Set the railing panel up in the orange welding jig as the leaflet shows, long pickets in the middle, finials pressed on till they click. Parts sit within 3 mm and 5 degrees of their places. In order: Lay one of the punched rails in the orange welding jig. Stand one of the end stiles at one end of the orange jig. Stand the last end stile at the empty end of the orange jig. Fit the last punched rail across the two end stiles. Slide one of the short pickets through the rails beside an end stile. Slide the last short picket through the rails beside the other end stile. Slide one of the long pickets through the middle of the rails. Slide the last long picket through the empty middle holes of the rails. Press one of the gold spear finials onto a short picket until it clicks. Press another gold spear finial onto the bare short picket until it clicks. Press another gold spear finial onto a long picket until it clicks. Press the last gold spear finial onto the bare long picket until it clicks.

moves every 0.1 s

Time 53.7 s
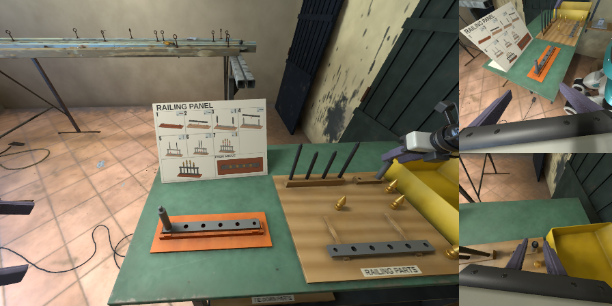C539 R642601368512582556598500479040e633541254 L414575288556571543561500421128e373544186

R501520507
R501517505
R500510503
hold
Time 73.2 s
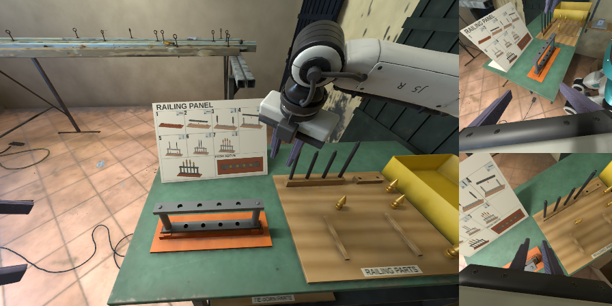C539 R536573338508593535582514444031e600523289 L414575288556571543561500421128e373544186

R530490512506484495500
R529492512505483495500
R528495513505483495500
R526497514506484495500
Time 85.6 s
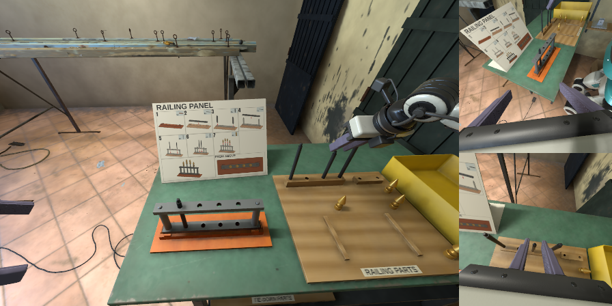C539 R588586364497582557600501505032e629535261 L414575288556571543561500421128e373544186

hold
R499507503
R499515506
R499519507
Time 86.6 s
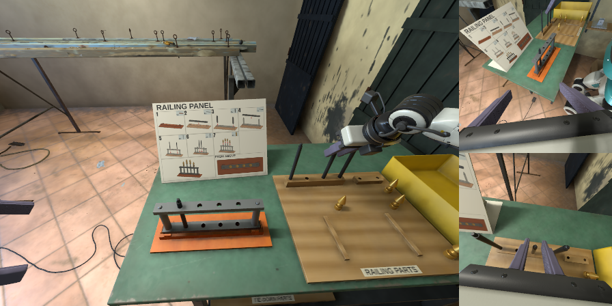C539 R588594367497582557600500505032e628538264 L414575288556571543561500421128e373544186

R500500500
hold
hold
hold
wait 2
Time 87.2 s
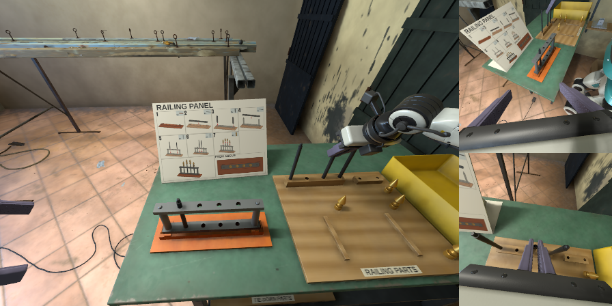C539 R588594367497582557600500505011e628538264 L414575288556571543561500421128e373544186

R500491500
R500482500
R499474500
R496471498
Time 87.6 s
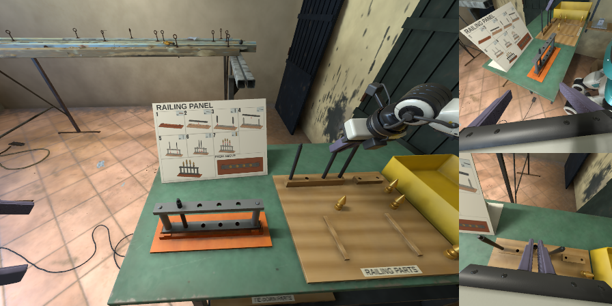C539 R588587367497582557600500505011e628536264 L414575288556571543561500421128e373544186

R485473492501497500500e500490499
R473477486501494500500e499489500
R465480481500493500500
R459481478499492500500
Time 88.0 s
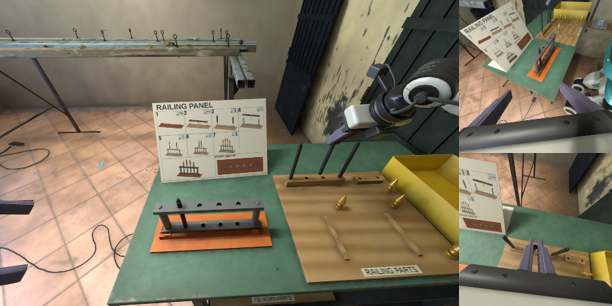C539 R578577362493582557599500512011e628532264 L414575288556571543561500421128e373544186

R456482476500491500500
R456483476500491500500
R456484476500491500500
R456484476500490500500
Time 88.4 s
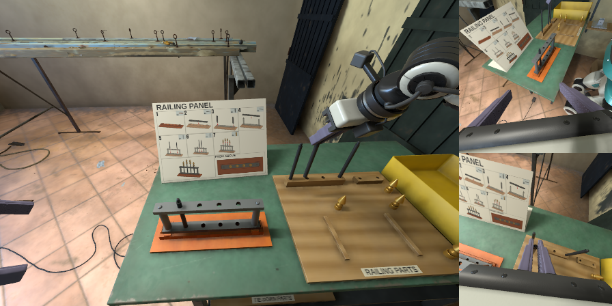C539 R559569351486582556597500525011e625529267 L414575288556571543561500421128e373544186

R456484475499490500500
R456484475499491501500e488485512
R456484476500491501500e485485514
R456484476500491500500e485487515
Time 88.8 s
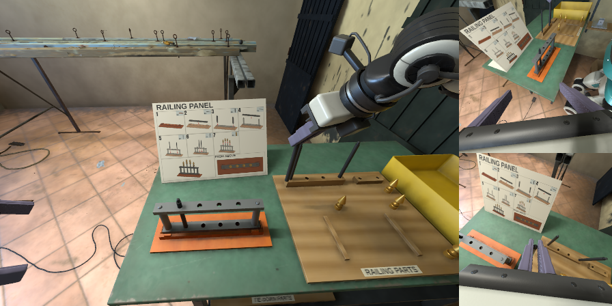C539 R540563340478582553593500538011e620523272 L414575288556571543561500421128e373544186

R456485476500491500500e480486517
R456485475500491500500
R455487475500490500500
R455491475500490500500
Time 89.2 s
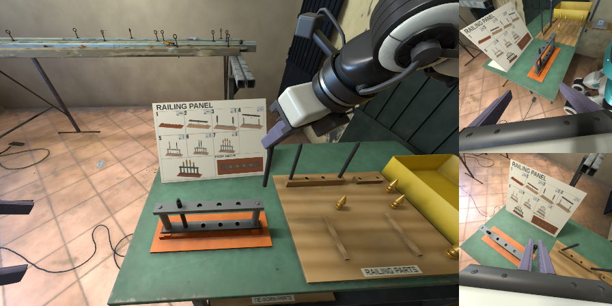C539 R520556330472582549586499550011e611517280 L414575288556571543561500421128e373544186

R458498477500491501500
R464504480500492501500
R479510487
R492514495
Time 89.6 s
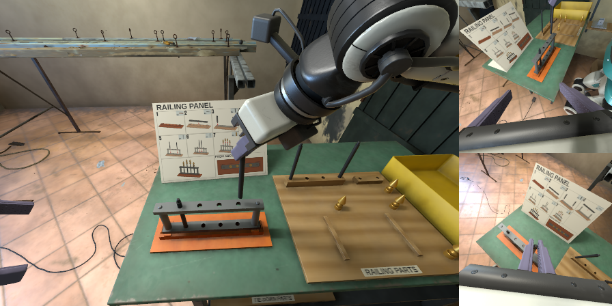C539 R506558321466582546581500559011e602515286 L414575288556571543561500421128e373544186

R499510499
R500504500
hold
hold
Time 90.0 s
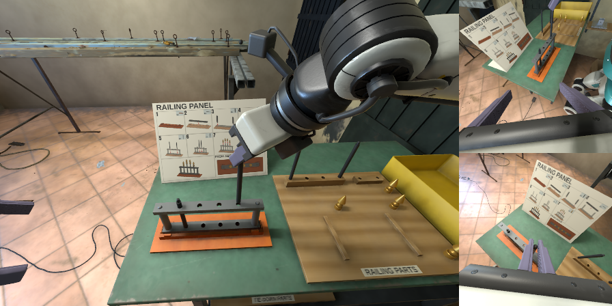C539 R505560321466582546581500559011e602517286 L414575288556571543561500421128e373544186

hold
R500502500
R500505500
R500507500
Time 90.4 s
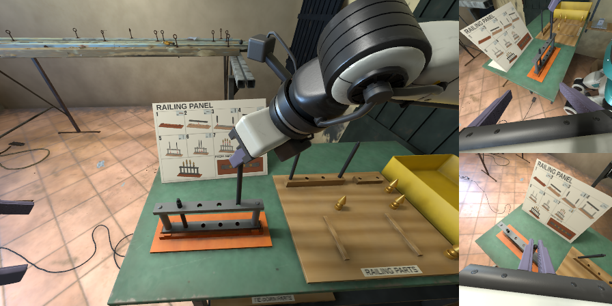C539 R505562321466582546581500559011e602517286 L414575288556571543561500421128e373544186

R500508500e501499499
R500512500e501502500
R500517499
R500523500
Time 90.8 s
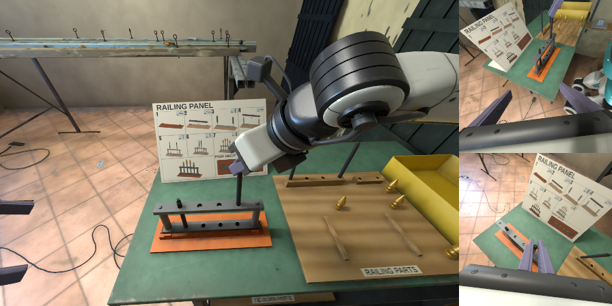C539 R505568321466582546581500559011e603519287 L414575288556571543561500421128e373544186

R501527500
R501529499
R500529500
R500526500
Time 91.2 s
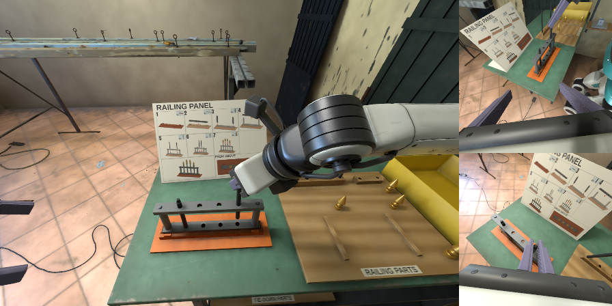C539 R505581321466582546581500559011e603525288 L414575288556571543561500421128e373544186

R500522499
R500517499
R500512500
R500510500
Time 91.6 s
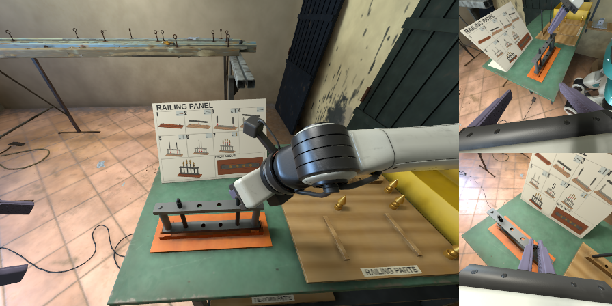C539 R505588321466582546581500559011e603530289 L414575288556571543561500421128e373544186

R500509500
R500510499
R500510500
R500509500
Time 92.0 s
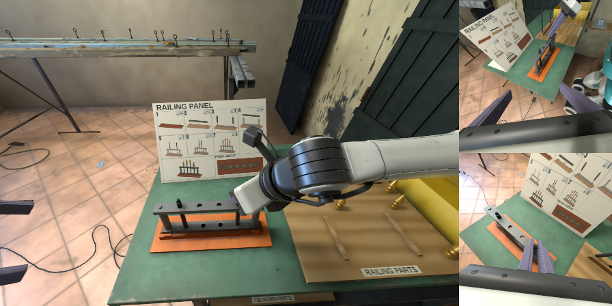C539 R505592321466582546581500559011e603532289 L414575288556571543561500421128e373544186

R500508500
R500505499
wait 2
R500500500500500500517
hold
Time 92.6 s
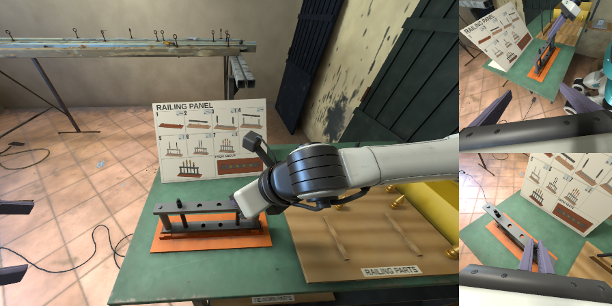C539 R505594321466582546581500559011e603534289 L414575288556571543561500421128e373544186

hold
hold
hold
hold
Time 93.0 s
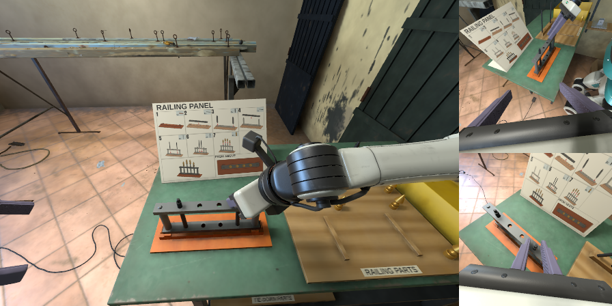C539 R505594321466582546581500559028e603534289 L414575288556571543561500421128e373544186

hold
hold
hold
R502492499
R503483497
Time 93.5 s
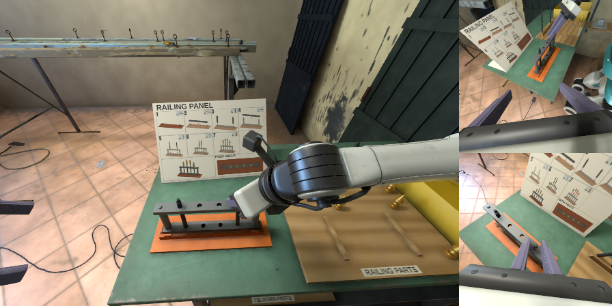C539 R505593321466582546581500559028e603533289 L414575288556571543561500421128e373544186

R505474496
R510470499
R519472508499502500500e515483486
R529478518500505500504
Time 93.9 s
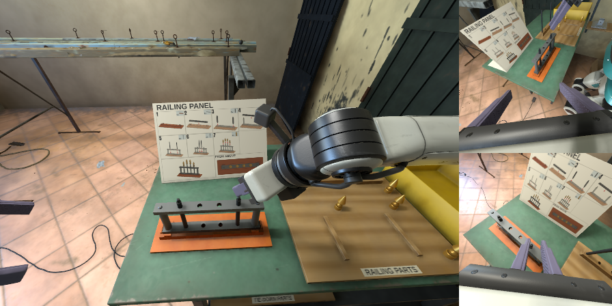C539 R510581321467582546581500558028e608527285 L414575288556571543561500421128e373544186

R536485524500507500500
R541489526500508500500
R543492526500508500500
R543493525500508499500
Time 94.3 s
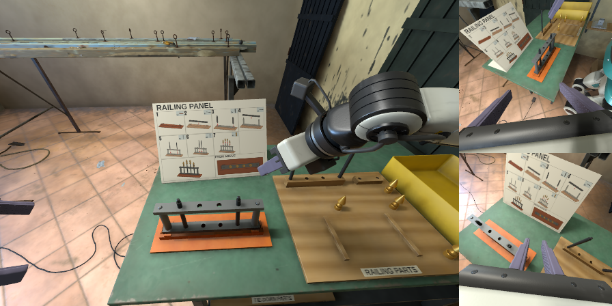C539 R527576332472582550587501549032e618527276 L414575288556571543561500421128e373544186

R543495527500509499500
R541497529500509500500
R539500532500508500500
R535501536501506500500
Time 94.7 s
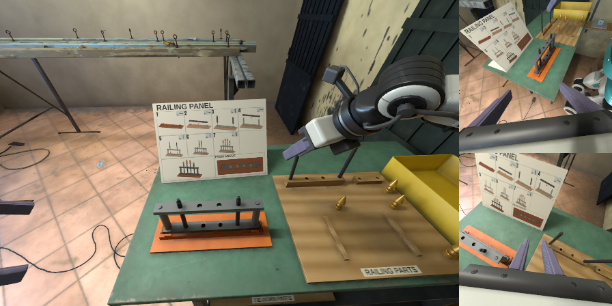C539 R545575345478582552593501538032e623529270 L414575288556571543561500421128e373544186

R530504537501505499500
R525506535500505499500e496499505
R518505528500504500500
R512502519
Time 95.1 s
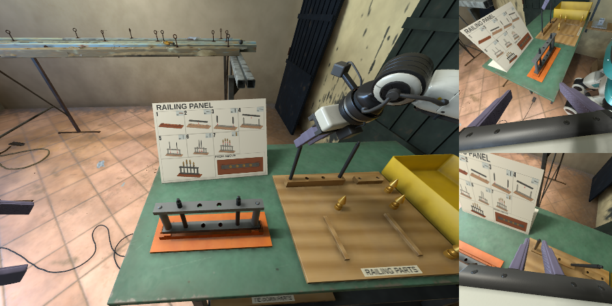C539 R556576359482582554595500532032e622529271 L414575288556571543561500421128e373544186

R505501510501501500500
hold
R500500500
hold
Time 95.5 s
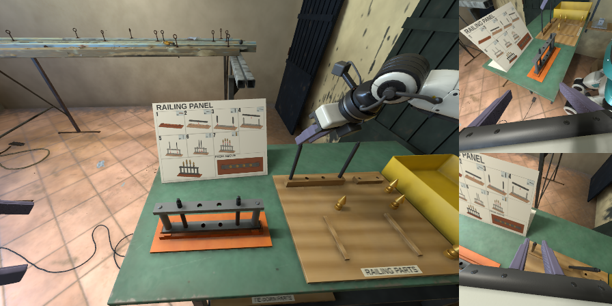C539 R558577362482582554595500531032e622530272 L414575288556571543561500421128e373544186

hold
hold
R499507502
R498513504
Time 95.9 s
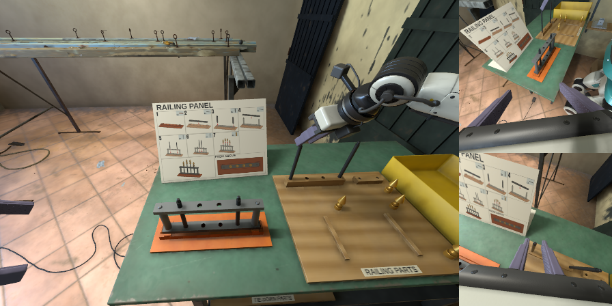C539 R558579362482582554595500531032e622530272 L414575288556571543561500421128e373544186

R498518506
R498519507
R498518506
R499515505
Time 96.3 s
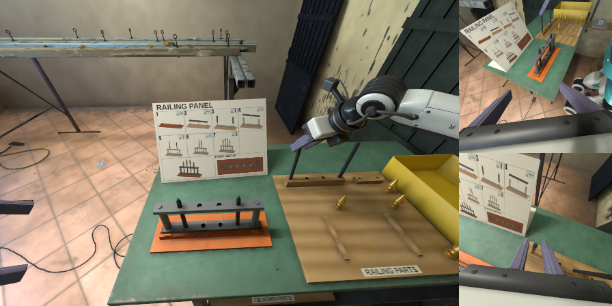C539 R557586365482582554595500531032e621533274 L414575288556571543561500421128e373544186

R499509502
hold
R500500500
R500500500500500500468
R500500500
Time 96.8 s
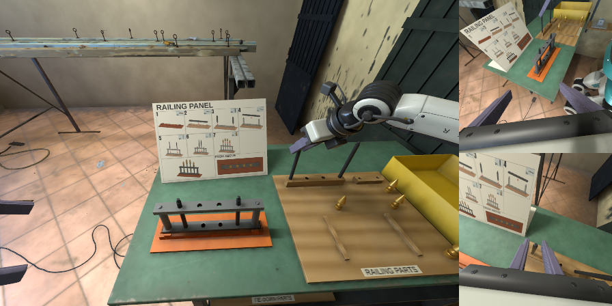C539 R556588365482582554595500531032e620534274 L414575288556571543561500421128e373544186

hold
hold
hold
hold
hold
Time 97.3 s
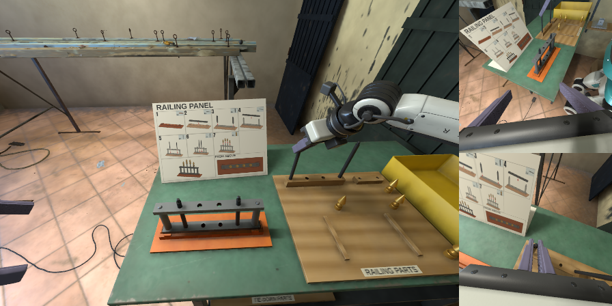C539 R556588365482582554595500531011e620534274 L414575288556571543561500421128e373544186

hold
R500491500
R500481500
R498472500
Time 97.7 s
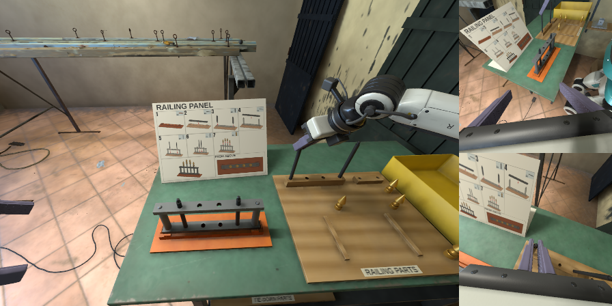C539 R556584365482582554595500531011e620533274 L414575288556571543561500421128e373544186

R494470497
R483472490500496500500
R470476483500492500500
R461478477500490500500
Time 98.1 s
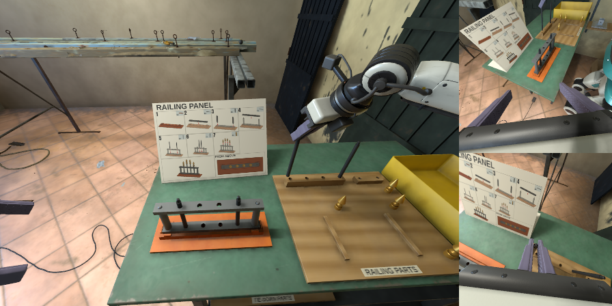C539 R549572361479582553593500536011e618528275 L414575288556571543561500421128e373544186

R457480475500489500500e491487507
R455481474500488500500
R454482473500488500500
R454481473500488500500
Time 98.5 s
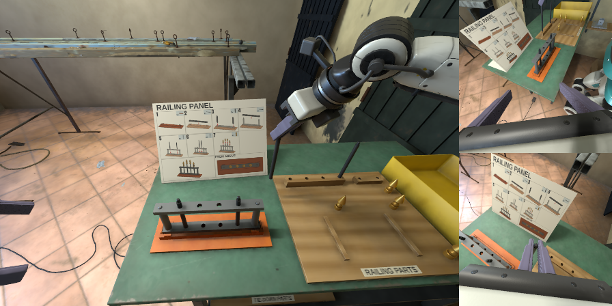C539 R530564350471582549586500552011e613523279 L414575288556571543561500421128e373544186

R455481473500488500500
R455482473500488501500
R455482473500489501500e479486511
R455481473500489500500e477484511
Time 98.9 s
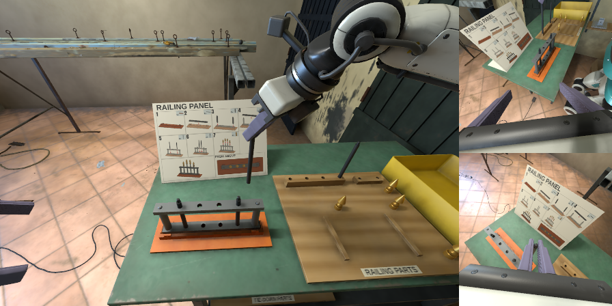C539 R510556338463582543576500566011e605518285 L414575288556571543561500421128e373544186

R454482473500488500500e474486512
R454485473500488500500e472488512
R455489472500488501500e471490511
R457495473500488501500e473493510
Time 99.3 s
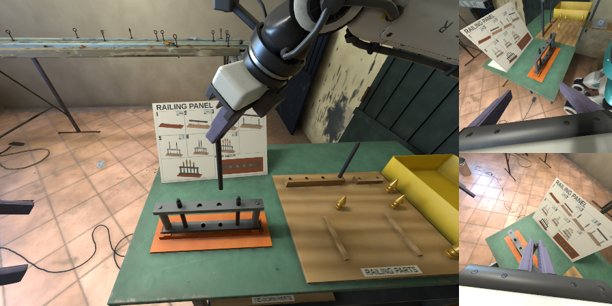C539 R490550326456582536563500578011e592512290 L414575288556571543561500421128e373544186

R462501477500489501500
R476510486
R491515494500498500500
R499511498
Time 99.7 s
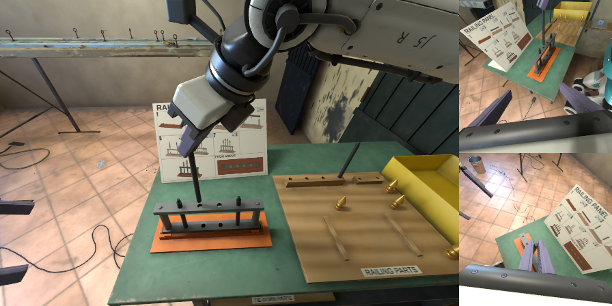C539 R479554319452582531555500584011e585513293 L414575288556571543561500421128e373544186

hold
R500500500
hold
hold
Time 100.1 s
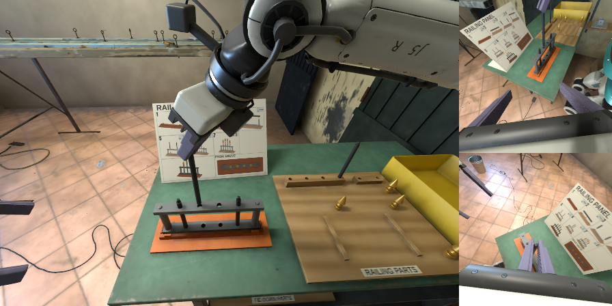C539 R479555319452582531554500584011e585513293 L414575288556571543561500421128e373544186

hold
R500502500
R500505500
R500507500
R500508500
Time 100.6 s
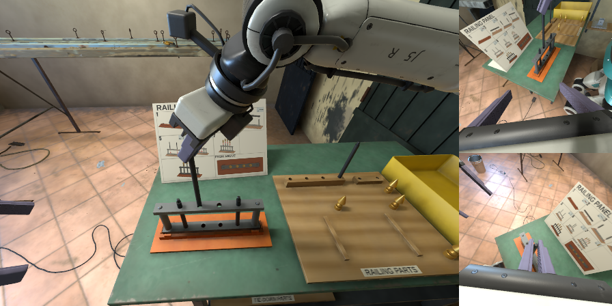C539 R479557319452582531554500584011e585514294 L414575288556571543561500421128e373544186

R500512500
R500517500
R500523500
R500527500
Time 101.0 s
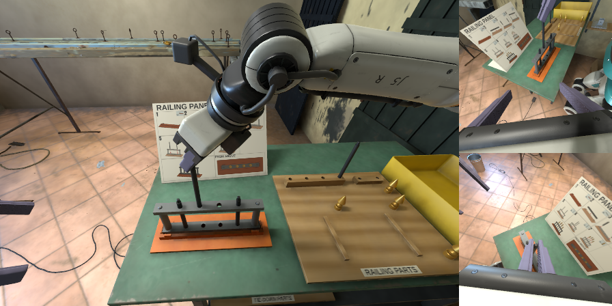C539 R479564319452582531555500584011e586517295 L414575288556571543561500421128e373544186

R500529500
R500528500
R500526500
R500523499
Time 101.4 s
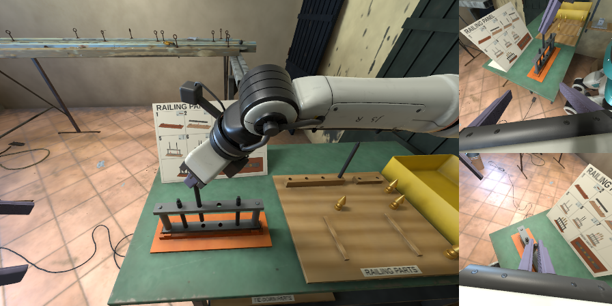C539 R479576319452582531555500584011e587524296 L414575288556571543561500421128e373544186

R500517500
R500512500
R500509500
R500509499e500501500
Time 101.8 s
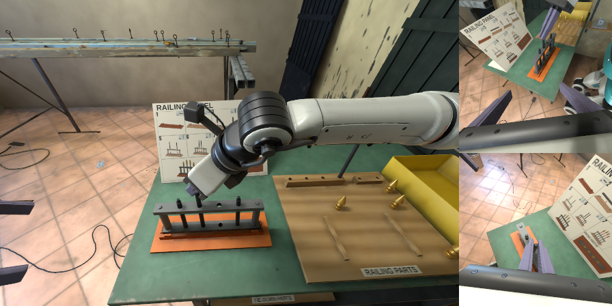C539 R479583319452582531554500584011e587527297 L414575288556571543561500421128e373544186

R500510499
R500509500
R500510500
R500509500
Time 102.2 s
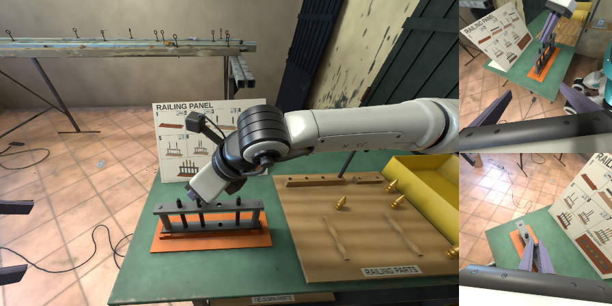C539 R479587319452582531555500584011e587528297 L414575288556571543561500421128e373544186

R500505500
hold
hold
R500500500500500500517
hold
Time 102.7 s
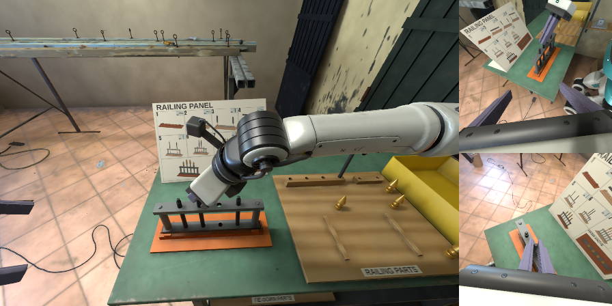C539 R479588319452582531554500584011e586529297 L414575288556571543561500421128e373544186

hold
hold
hold
hold
hold
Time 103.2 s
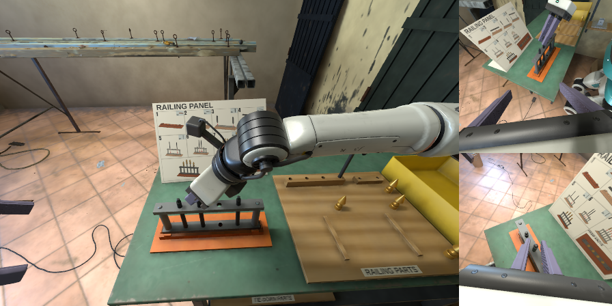C539 R479588319452582531554500584028e587529297 L414575288556571543561500421128e373544186

R503492498
R506483497
R510474496
R516471498500502500500
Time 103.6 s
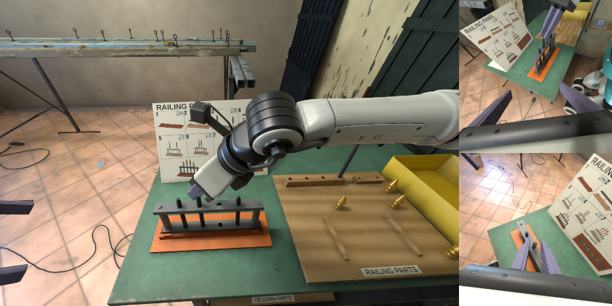C539 R483580318452582531555500584028e589526295 L414575288556571543561500421128e373544186

R528477505500506500500
R540487513500509500504
R547493518500511500500
R549495520500512500500
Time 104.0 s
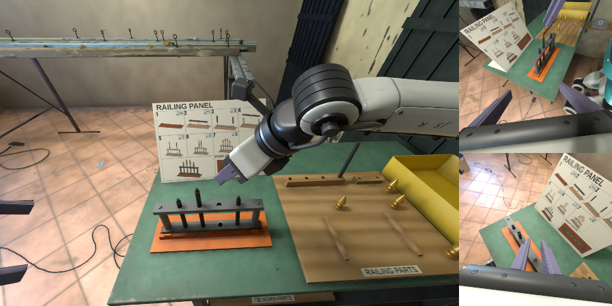C539 R500574324457582538566500575028e602524289 L414575288556571543561500421128e373544186

R549496520500512500500e531499477
R549496520500512499500
R549497520500513499500
R549497520500513500500
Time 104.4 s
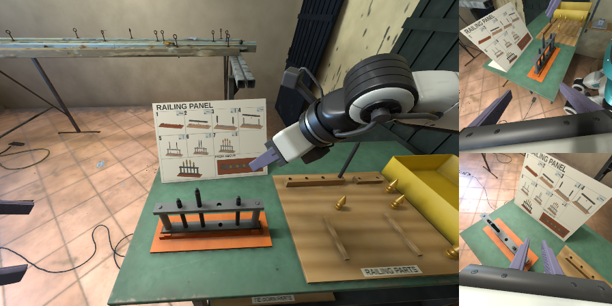C539 R522573333465582545579500561032e615524278 L414575288556571543561500421128e373544186

R549497520500512500500
R549497520500512499500
R549497520500513499500
R549496519500513500500
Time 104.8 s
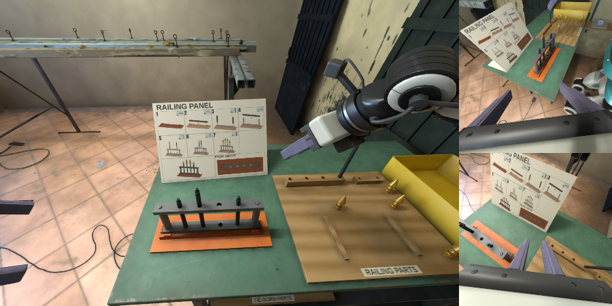C539 R543571341474582551589500546032e623527269 L414575288556571543561500421128e373544186

R549496519500512500500e514501480
R550497520500512499500
R549497520500513499500
R549497519500513500500
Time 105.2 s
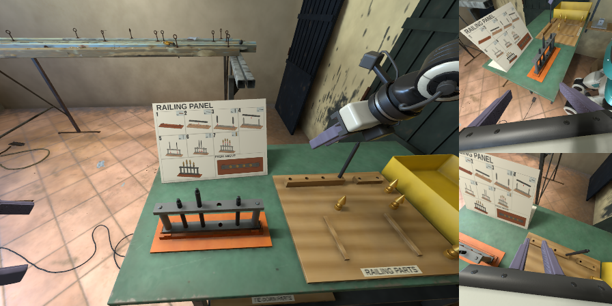C539 R564570350483582555596500529032e628528262 L414575288556571543561500421128e373544186

R550497519500512500500
R550499519500512500500
R549503519500513499500
R548507518501513499500
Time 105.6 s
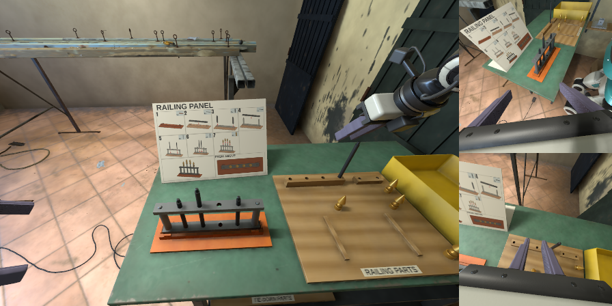C539 R586570358494582557599500511032e630530258 L414575288556571543561500421128e373544186

R546512516501512500500
R542515515500510500500e502502496
R531514511500507499500
R520509508501505499500
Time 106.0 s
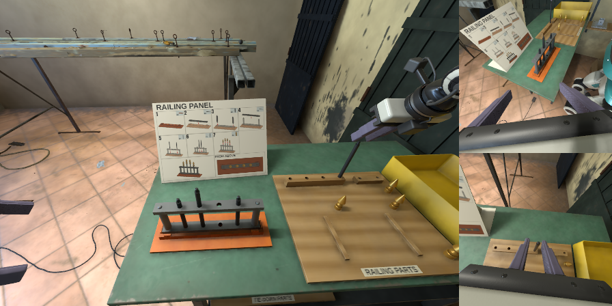C539 R602576363501582557600500498032e631531257 L414575288556571543561500421128e373544186

R510505503
R504502501
hold
hold
hold
